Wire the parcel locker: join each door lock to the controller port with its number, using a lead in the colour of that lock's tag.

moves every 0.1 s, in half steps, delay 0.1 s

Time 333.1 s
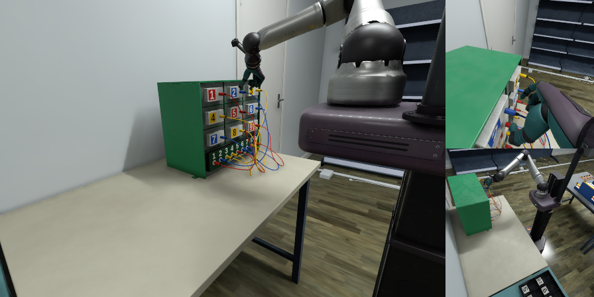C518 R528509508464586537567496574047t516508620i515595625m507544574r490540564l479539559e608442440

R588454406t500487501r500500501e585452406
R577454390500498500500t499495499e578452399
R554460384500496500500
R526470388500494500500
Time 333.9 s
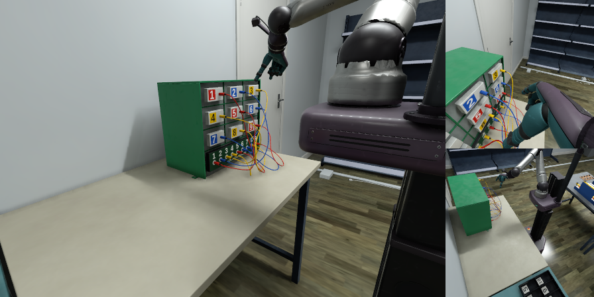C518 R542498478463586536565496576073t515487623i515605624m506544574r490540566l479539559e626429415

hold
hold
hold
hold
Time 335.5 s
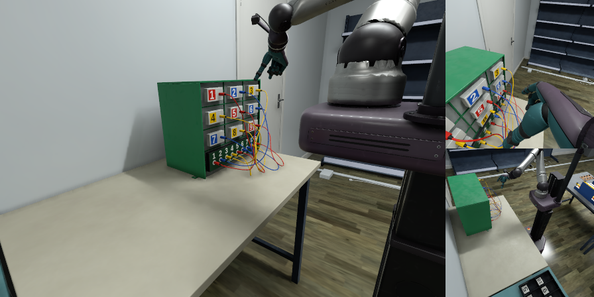C518 R541498474462586535563496577072t515488623i515605624m506544574r490540566l479539559e626428414

hold
hold
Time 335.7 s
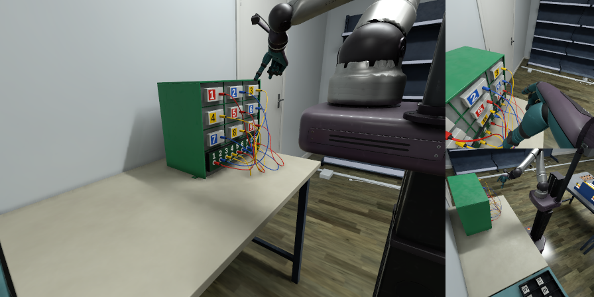C518 R541498474462586535563496577072t515488623i515605624m506544574r490540566l479539559e626428414

hold
hold
hold
hold
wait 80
done
